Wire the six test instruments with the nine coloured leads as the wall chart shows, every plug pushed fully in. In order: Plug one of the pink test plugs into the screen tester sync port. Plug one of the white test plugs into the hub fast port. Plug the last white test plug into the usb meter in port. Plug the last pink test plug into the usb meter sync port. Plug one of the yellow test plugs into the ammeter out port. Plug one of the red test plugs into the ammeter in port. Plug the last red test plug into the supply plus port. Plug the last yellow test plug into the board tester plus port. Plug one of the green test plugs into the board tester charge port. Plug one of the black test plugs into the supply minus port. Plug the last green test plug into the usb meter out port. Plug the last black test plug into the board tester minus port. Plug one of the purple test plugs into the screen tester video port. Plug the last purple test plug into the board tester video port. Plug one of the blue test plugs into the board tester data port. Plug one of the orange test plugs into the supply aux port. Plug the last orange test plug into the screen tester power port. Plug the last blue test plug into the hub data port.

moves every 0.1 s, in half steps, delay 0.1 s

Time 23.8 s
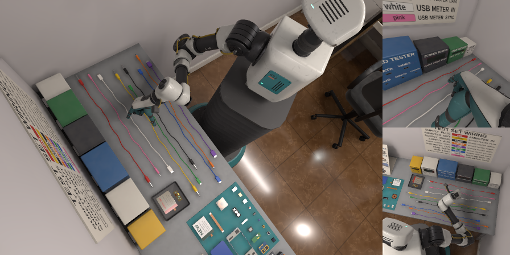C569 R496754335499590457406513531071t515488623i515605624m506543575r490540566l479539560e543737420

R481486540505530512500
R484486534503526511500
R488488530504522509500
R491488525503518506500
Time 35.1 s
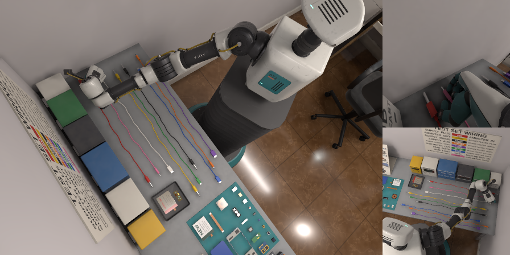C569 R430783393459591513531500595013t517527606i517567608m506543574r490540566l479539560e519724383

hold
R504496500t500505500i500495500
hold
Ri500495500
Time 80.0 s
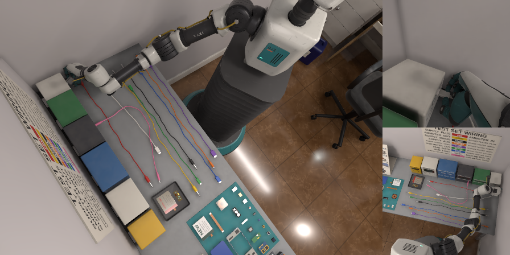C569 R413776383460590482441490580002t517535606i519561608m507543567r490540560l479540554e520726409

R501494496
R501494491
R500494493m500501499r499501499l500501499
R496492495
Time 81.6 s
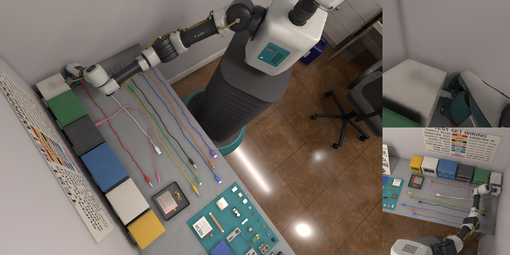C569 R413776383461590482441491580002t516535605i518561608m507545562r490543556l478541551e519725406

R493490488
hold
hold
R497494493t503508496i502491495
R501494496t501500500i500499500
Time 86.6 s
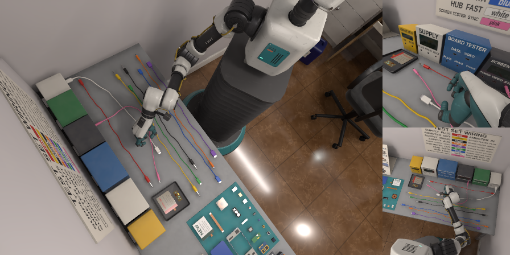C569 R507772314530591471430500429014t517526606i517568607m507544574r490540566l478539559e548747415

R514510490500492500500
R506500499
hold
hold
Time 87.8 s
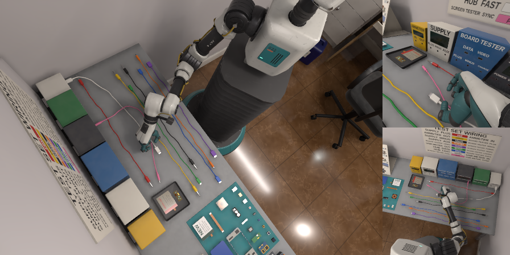C569 R511776311532591473435500424014t517526606i517568607m507544574r490540566l478539559e550749412

R511500495500488500500t500497500i500503500
R517506490500474500500
R519508486500468500500
R519508486499468502500
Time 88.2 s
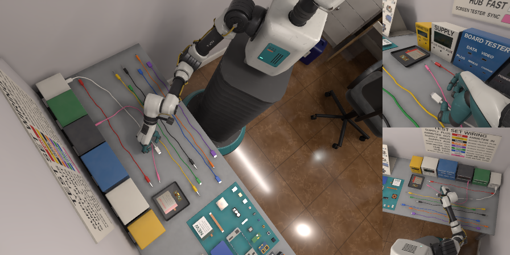C569 R512777310535591476442500419018t517524606i517570607m507544574r490540566l478539559e550748411

R521508487500468500500
R521508487500468500500
R514514490500478500500
R507520497
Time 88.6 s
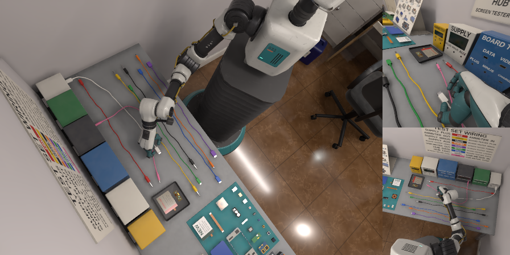C569 R516780308539591484461500408019t517523606i517571607m507544574r490540566l478539559e547747406

R503522502
R503520502
hold
hold
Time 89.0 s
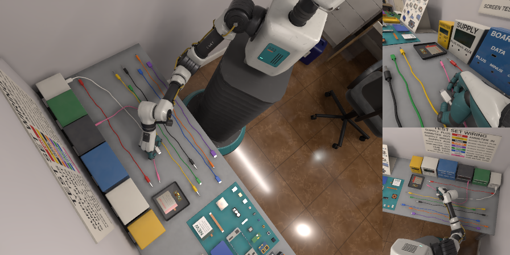C569 R517784307540591485465500406019t517523606i517571607m507544574r490540566l478539559e548747405

Rt500504501i500496501
hold
Rt500505500i500495500
R502504501t500504500i500495500
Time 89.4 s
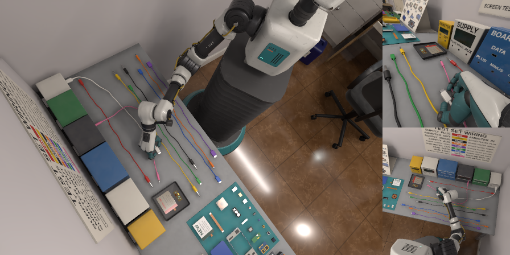C569 R517784307539591485465500406016t517525607i517568608m507544574r490540566l478539559e548747405

Ri501495500
Rt499499500i500495500
Rt499497500i501495500
Ri501495500
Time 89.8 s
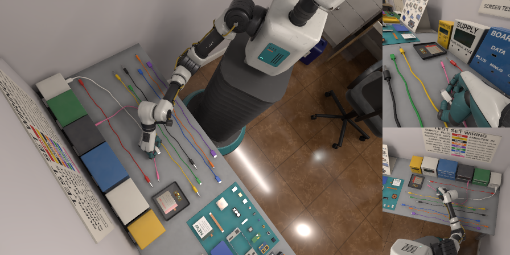C569 R516784307539591485465500406012t518526607i518564608m507544574r490540566l478539559e548747405

Ri501495500
Rt499499500i500495500
R505504503i500495500
Rt499503499i500496498
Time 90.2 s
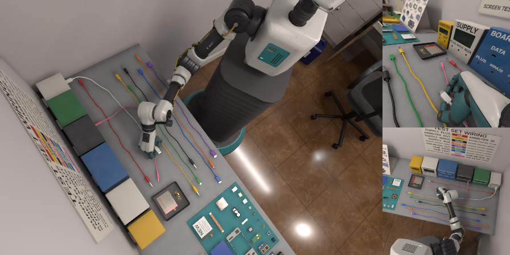C569 R516784307539591485465500406012t518525606i518560608m507544574r490540566l478539559e548747405

Rt500511497i502490494m500500498r500500498l501500498
Rt501518493i503485490m500500497r500500497
Rt501519492i503484490m500500497r500500497l501500497
Ri503483490m500500497r500500497
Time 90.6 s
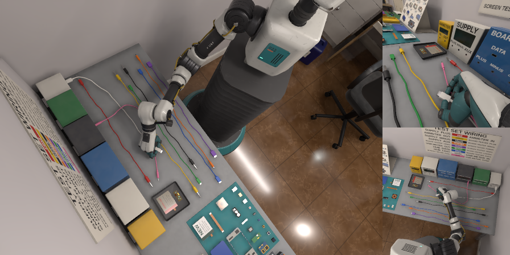C569 R517784307539591485465500406006t518529606i519556607m507544572r490540564l479539558e548747405

Rt502518491i503482489m500500497r500500497l501500498
Rt502518490i503481488m500500497r500500497l500500498
Ri504480488m500500497r500500497l500500498
R503502502500504500500
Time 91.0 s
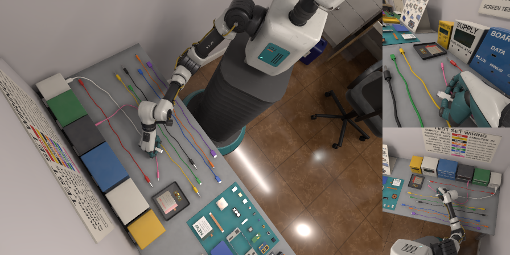C569 R517784307539591485465500406004t518531607i519557608m507544568r490540561l479539555e548747405

R512488515500516500500t502518489m500500497r500501497l500501498
R519472530501530498500
R525464546500540500500t502519489i505478486m500500497l500501498
R524468557500542500500
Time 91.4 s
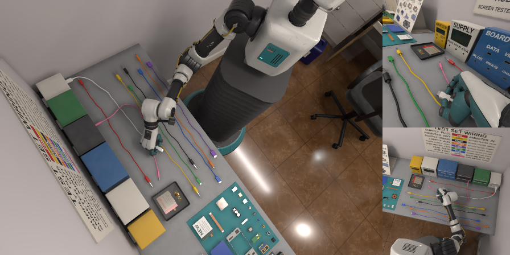C569 R518782310538591481455500410004t518532608i518557610m507544565r490541557l479540552e551749410

R522478563500542500500t502519488m500501499r499501499l500501499
R517480564500540500500
R509484562500540500500
R501484559500540500500i505479485r500502499
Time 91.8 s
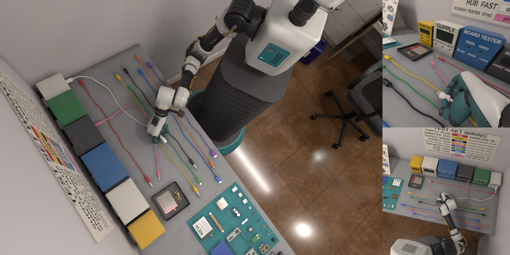C569 R522777322531591471432500427004t518531608i518557610m507545563r490541556l478541551e559751424

R489486555500540500500
R477486552501540498500
R463488547503542499500
R455488545502542501500
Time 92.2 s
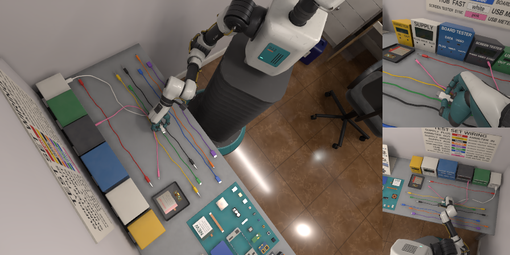C569 R519774333522590463414500449004t518531608i518557610m507545563r490543556l478542551e563750435

R452488542500540500500
R449486543500540500500
R447486542502540501500t501515490i504482488m500500499
R447488542502542501500t501510493i503486491l500501499
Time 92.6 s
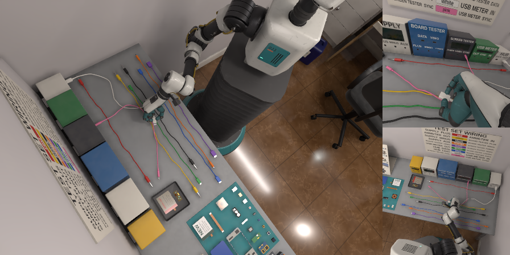C569 R509772342511590459403500475004t518531608i518557610m507545563r490543556l478542551e558747441

R446490541500542500500t501510494i503486492
R443490541500542500500t500509494i502487492
R437490542502540501500
R434490540502540501500l501499501
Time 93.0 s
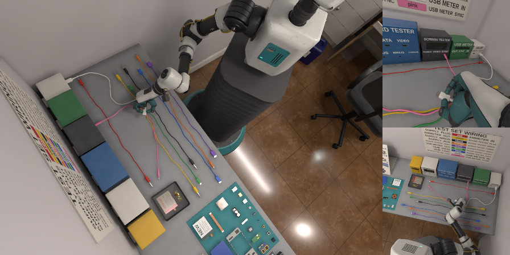C569 R497771350499590457400500503004t518531608i521557610m507545562r490543555l478543550e550742445

R429492541502542501500t503509494
R424494540500542500500
R417496540500542500500
R411498539502540501500t505509494i493488491
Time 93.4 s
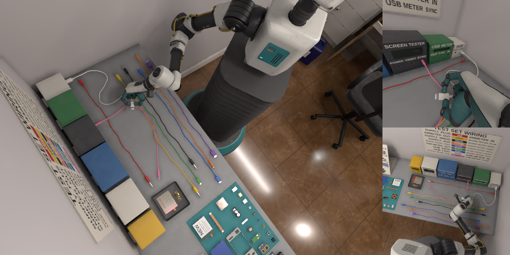C569 R483770359487590459405500531003t515532608i528555610m507545562r490543556l478542551e539735447

R405498540502540501500
R404498539500542500500t506509494i495487491
R404500539500542500500t505511493i498485490m500500501
R408500536502538501500t504512492i500483489
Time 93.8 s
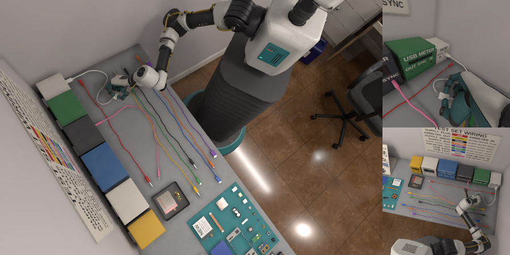C569 R463770367477591464417501556004t518532608i521557610m507545562r490543556l478542551e529729444

R424498530502530501500t502515491i504483489
R444498522502524501500t501516490i504481488
R471498514500514500500t501518489i504480486
Rt501514491i504483489m500500499
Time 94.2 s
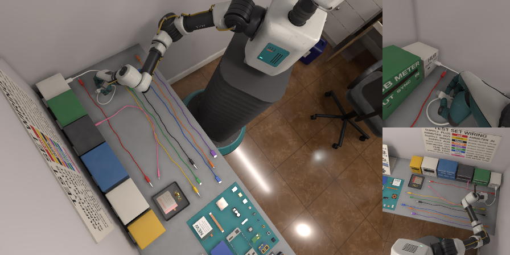C569 R447770374470591471432500573004t520532608i518557610m507545563r490543556l478542551e525728436

Rt501509494i503487492l500501499
R503496499i503488493
hold
Rt500509495
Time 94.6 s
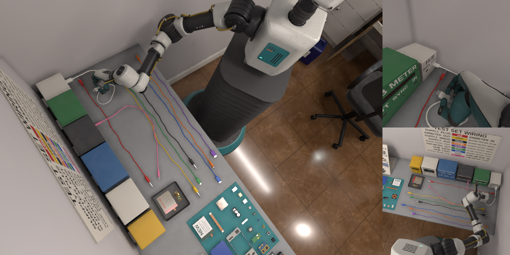C569 R446771374469591472434501575004t521532608i519557610m507545562r490543555l478542550e525728435

Ri497486491l500499501
hold
hold
hold
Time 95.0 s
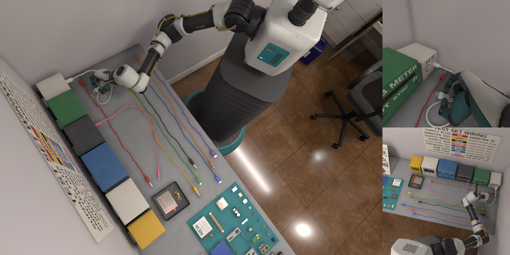C569 R445771374469591472433501575004t519532608i521557610m507545562r490543555l478542551e525728435

hold
Rt503509495i501487492
R490500493501504503500
R471504483501510503500
